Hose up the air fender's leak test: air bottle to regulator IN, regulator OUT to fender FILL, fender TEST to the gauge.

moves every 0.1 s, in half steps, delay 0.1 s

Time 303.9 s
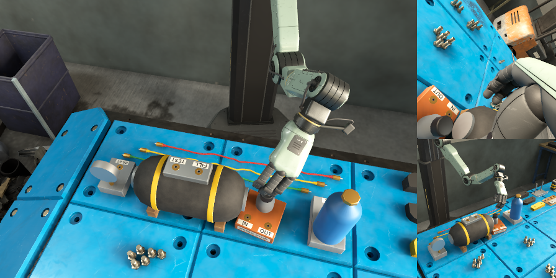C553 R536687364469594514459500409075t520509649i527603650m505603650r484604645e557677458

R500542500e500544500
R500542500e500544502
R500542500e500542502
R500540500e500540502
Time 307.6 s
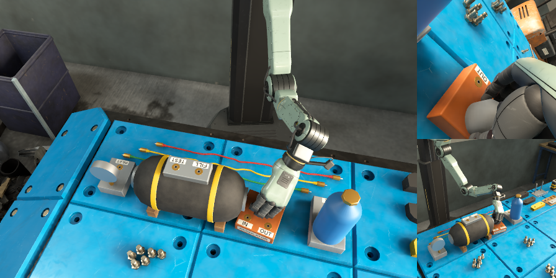C553 R536728365469594514459500409052t519519649i527590650m505590650r484587645e556705466

Rt505547484i500473493m500486496
Rt504545485
R500500500t504546484i499471492m501484496r500497500
hold
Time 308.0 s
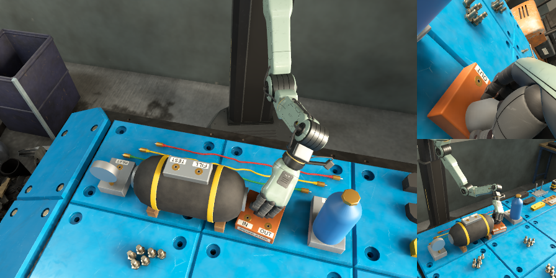C553 R536729365469594514459500409047t520523648i528590650m505589650r484585645e556705466

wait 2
R500498500
R500494500
R500490500
R500486500
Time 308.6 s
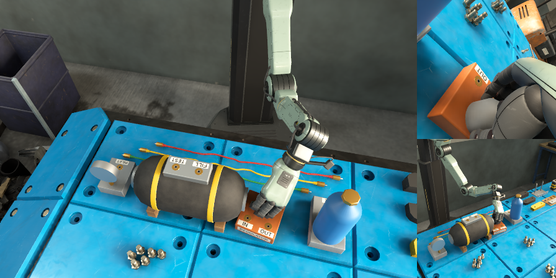C553 R536728365469594514459500409047t520523648i528590650m505589650r484583645e556705466

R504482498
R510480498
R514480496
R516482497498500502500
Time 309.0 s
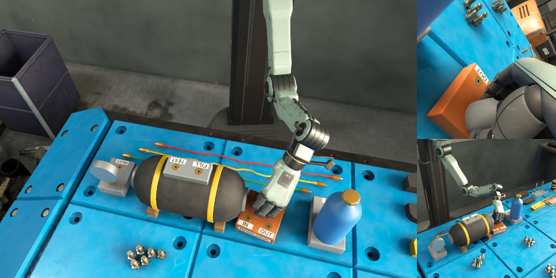C553 R537728365469594515459501409047t521523648i528590650m505589650r484583645e557705466

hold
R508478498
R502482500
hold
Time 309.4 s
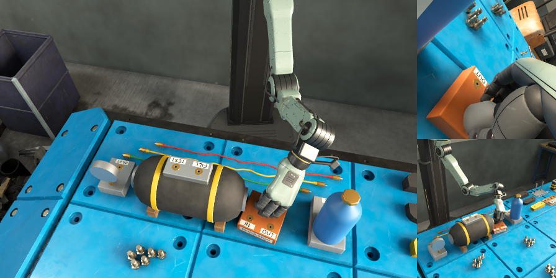C553 R539726364468594514459500409045t522524648i528588650m505590651r484583645e558704465

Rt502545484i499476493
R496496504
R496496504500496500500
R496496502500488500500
